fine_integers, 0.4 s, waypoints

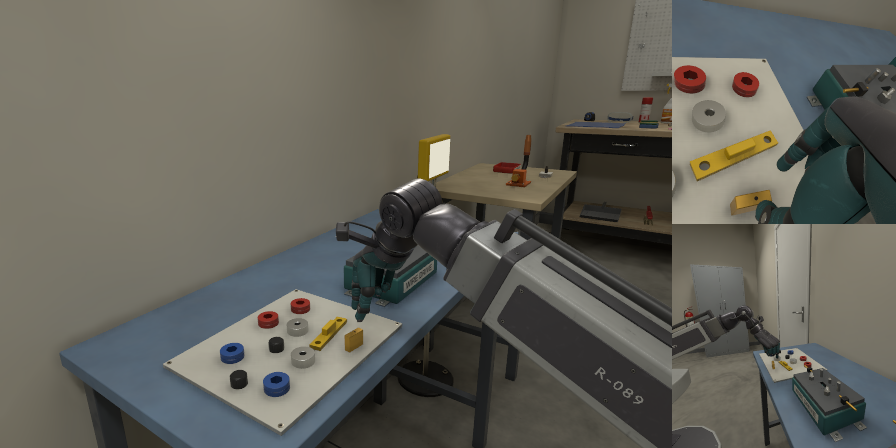R 625 115 881, 2 24 -97, 90 -42 -8, 14, tips 16 24 122, 15 70 123, 6 36 87, -9 32 78, -18 32 70. Base. Camera 53 509 1255, 81 -50 -31, -53 -85 -2
62544,11469,88120,-24908,-15677,-2187,1399,1553,2416,12204,1541,7017,12314,615,3613,8667,-872,3155,7816,-1839,3198,7033,0,0,0

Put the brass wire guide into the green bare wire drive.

62653,10917,87940,-20040,-18833,-4092,1386,1552,2516,12204,1534,7008,12333,614,3607,8669,-878,3149,7775,-1716,3254,7068,-20,11,0
